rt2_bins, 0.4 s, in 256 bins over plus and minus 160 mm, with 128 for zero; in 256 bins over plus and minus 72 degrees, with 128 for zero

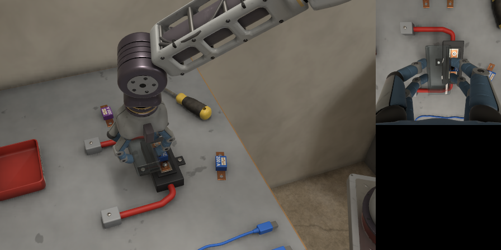R 864 31 85, 14 -19 -97, -83 -56 -1, 41, tips 18 -27 146, 18 30 146, -18 29 146, -18 -28 146. Base. Camera 643 572 715, 16 -69 -70, -97 -23 0

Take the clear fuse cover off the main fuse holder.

0 164 157 97 128 129 131 202 128 128 128 128 128 128 128 128 128 128 128 128 128 128 128
